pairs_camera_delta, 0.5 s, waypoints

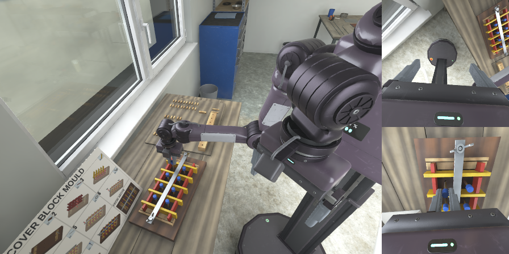R -89 164 949, 5 74 67, 95 17 -26, 14. L 164 116 359, 6 75 66, -55 -53 65, 110. Base. Camera 854, -5 -75 -66

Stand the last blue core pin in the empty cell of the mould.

R: position x=+0 y=+4 z=+4 grip=-14 | L: position x=+0 y=+0 z=+0 rotation rx=+0.1 ry=+0.0 rz=+0.0 | base forward=+0 left=+0 turn_left=+0.0
